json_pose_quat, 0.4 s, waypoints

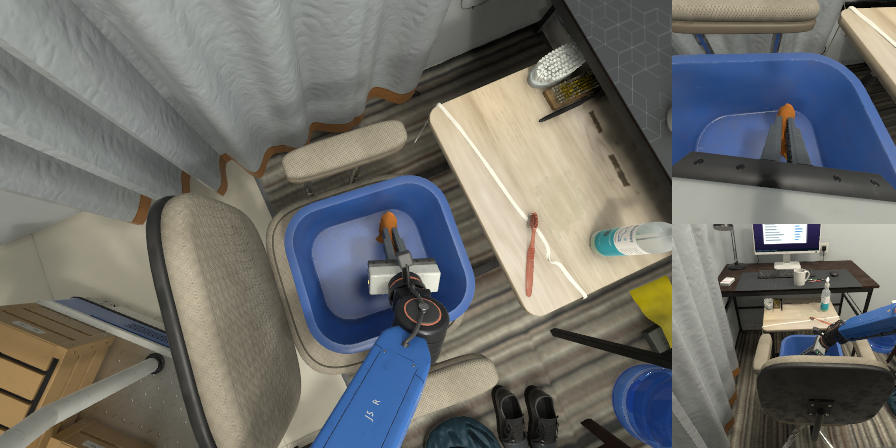R 484 777 555, -26 59 -76, 92 40 0, 9. Camera 399 649 1340, -5 13 -99, 93 36 0
{"arm": {"position": [0.484, 0.777, 0.555], "rotation": [0.289, -0.516, -0.784, -0.189], "gripper": 0.009}}

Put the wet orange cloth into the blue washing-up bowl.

{"arm": {"position": [0.475, 0.768, 0.505], "rotation": [0.286, -0.512, -0.788, -0.186], "gripper": 0.007}}
